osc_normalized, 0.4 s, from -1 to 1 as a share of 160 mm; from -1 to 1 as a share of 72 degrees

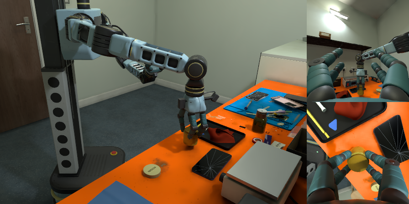R 506 -575 66, 0 0 -100, 31 -95 0, 27, tips 19 -21 130, 19 23 131, -19 25 131, -19 -23 131. L 419 -236 243, 24 -75 62, -95 -31 0, 65, tips 19 41 131, 19 -41 132, -19 -41 132, -19 41 131. Camera 343 -1276 465, 4 92 -39, 100 -4 1

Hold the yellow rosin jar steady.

[-0.082, 0.349, 0.436, 0.000, 0.000, 0.000, 0.78, 0.000, 0.000, 0.000, 0.000, 0.000, 0.000, 0.000, 0.000, 0.000, 0.000, 0.000, 0.000, 0.000, 0.000, 0.000, 0.000, 0.000, 0.000, -0.17, 0.000, 0.000, 0.000, 0.000, 0.000, 0.000, 0.000, 0.000, 0.000, 0.000, 0.000, 0.000]
